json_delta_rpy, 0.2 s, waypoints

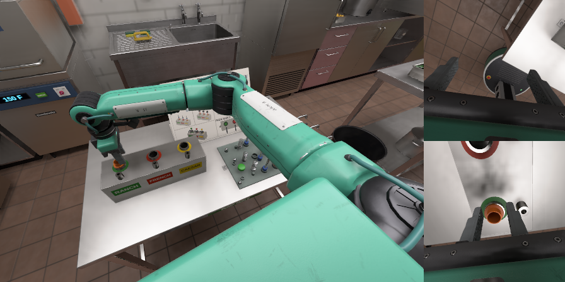R 588 89 165, 0 0 -100, -100 8 0, 37. L 449 394 275, 0 0 -100, 26 -97 0, 110. Base. Head -27 48. Camera 125 -31 650, 59 -31 -75, -46 -89 0

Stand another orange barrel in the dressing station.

{"right": {"position": {"x": -12.0, "y": -53.4, "z": 4.1}, "rotation": {"roll": 0.1, "pitch": 0.2, "yaw": 0.0}}, "left": {"position": {"x": 0.0, "y": -1.8, "z": 0.8}, "rotation": {"roll": 0.1, "pitch": 0.0, "yaw": 0.0}}, "base": {"forward": 0.0, "left": 0.2, "turn_left": 0.0}, "head": {"pan": 0.1, "tilt": 0.0}}
